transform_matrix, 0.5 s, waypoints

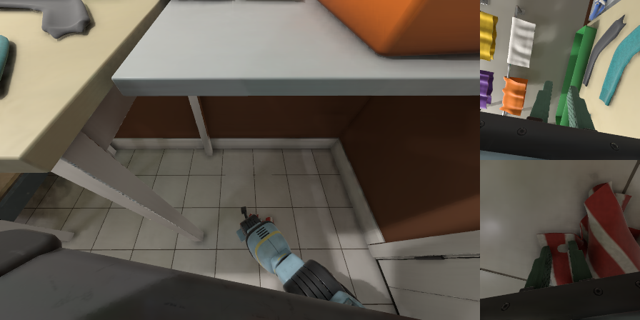R 445 -7 15, 3 3 -100, 64 -77 0, 25. L 322 450 957, 100 -2 -6, -6 -1 -100, 23. Base. Head 9 57. Camera 314 11 878, 53 9 -84, 16 -99 0
right matrix: 0.767 0.641 0.034 0.445 0.640 -0.768 0.033 -0.007 0.047 -0.003 -0.999 0.015; gripper: 0.025
left matrix: -0.023 -0.063 0.998 0.322 -1.000 -0.011 -0.024 0.450 0.013 -0.998 -0.063 0.957; gripper: 0.023
base: 0.000 0.000 0.000
head: 0.160 0.999

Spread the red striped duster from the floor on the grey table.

right matrix: 0.768 0.640 0.006 0.433 0.640 -0.768 0.014 -0.018 0.013 -0.007 -1.000 0.014
left matrix: -0.024 -0.064 0.998 0.322 -1.000 -0.011 -0.024 0.450 0.013 -0.998 -0.064 0.957
base: -0.001 0.000 0.000
head: 0.160 0.998
